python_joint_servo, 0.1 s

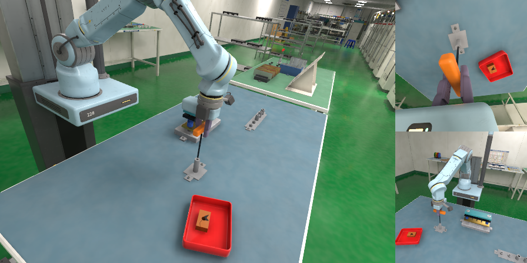R joints -12 49 -23 79 2 65 58, 668 -7 161, 0 -2 -100, 100 0 0, 17. Torso joints 573. Base. Camera 900 -495 486, -40 76 -52, 84 53 13
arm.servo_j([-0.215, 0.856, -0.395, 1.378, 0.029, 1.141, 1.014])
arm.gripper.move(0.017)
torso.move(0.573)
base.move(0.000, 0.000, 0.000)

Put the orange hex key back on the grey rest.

arm.servo_j([-0.213, 0.871, -0.390, 1.387, 0.045, 1.112, 1.019])
arm.gripper.move(0.000)
